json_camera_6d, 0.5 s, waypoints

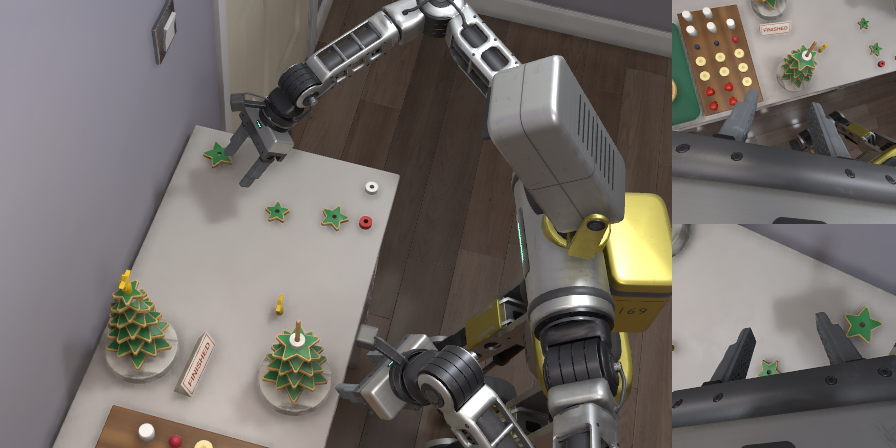R -180 -109 1789, -57 64 52, -42 -77 48, 68. L 34 205 1312, -48 11 87, 66 -61 44, 55. Base. Camera 1564, 6 -55 -84
{"right": {"position": [-0.180, -0.109, 1.789], "rotation": [-0.708, -0.049, -0.704, -0.423, -0.769, 0.479], "gripper": 0.068}, "left": {"position": [0.034, 0.205, 1.312], "rotation": [-0.579, -0.785, -0.218, 0.657, -0.609, 0.445], "gripper": 0.055}, "base": [0.000, 0.000, 0.000]}

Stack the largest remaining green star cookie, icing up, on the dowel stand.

{"right": {"position": [-0.219, -0.163, 1.873], "rotation": [-0.748, -0.138, -0.650, -0.297, -0.806, 0.512], "gripper": 0.068}, "left": {"position": [0.034, 0.205, 1.312], "rotation": [-0.580, -0.785, -0.218, 0.657, -0.609, 0.445], "gripper": 0.055}, "base": [0.000, 0.000, 0.000]}
